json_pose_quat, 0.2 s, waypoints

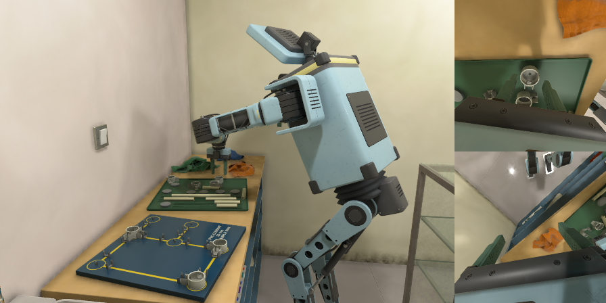R 318 -181 1006, 0 0 -100, 0 100 0, 110. L 527 96 779, 0 1 -100, -92 -38 0, 52. Base. Camera -497 1261 1249, 62 -75 -23, -77 -64 -2
{"right": {"position": [0.318, -0.181, 1.006], "rotation": [0.000, 0.000, 1.000, 0.000], "gripper": 0.110}, "left": {"position": [0.527, 0.096, 0.779], "rotation": [0.005, -0.832, 0.555, 0.004], "gripper": 0.052}, "base": [0.000, 0.000, 0.000]}

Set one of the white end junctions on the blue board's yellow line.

{"left": {"position": [0.528, 0.097, 0.768]}}
